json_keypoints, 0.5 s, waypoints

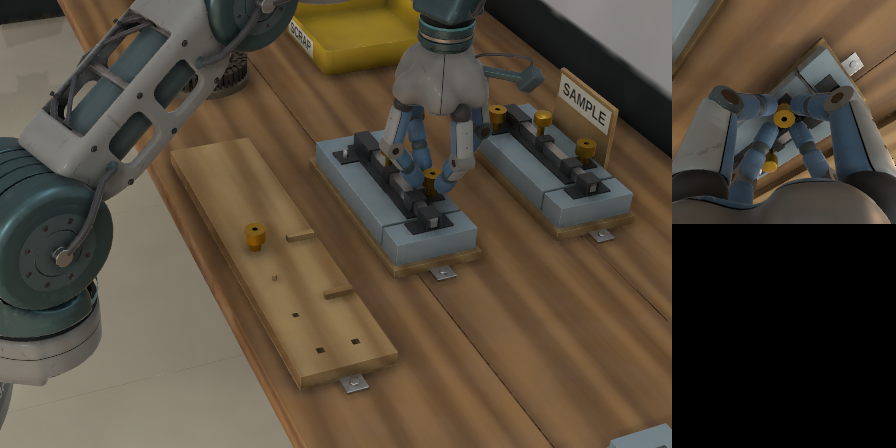R 644 226 59, 1 0 -100, -96 -27 -1, 26, tips 0 -23 157, 23 0 157, 0 22 157, -23 0 158. Base. Camera 335 -836 730, 15 81 -57, 99 -16 3
{"arm": {"points": [643.3, 226.2, 178.5, 666.3, 232.5, 58.6, 621.8, 219.9, 58.4], "thumb": [0.0, -22.8, 157.2], "index": [22.8, 0.0, 157.5], "middle": [0.0, 22.4, 157.1], "ring": [-22.7, 0.0, 157.8]}, "base": [0.0, 0.0, 0.000]}

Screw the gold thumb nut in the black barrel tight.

{"arm": {"points": [641.9, 226.6, 178.5, 661.5, 227.7, 58.6, 624.0, 225.5, 58.3], "thumb": [0.0, -18.8, 157.2], "index": [17.8, 0.0, 157.5], "middle": [0.0, 18.4, 157.1], "ring": [-16.7, 0.0, 157.8]}, "base": [0.3, 0.0, 0.000]}
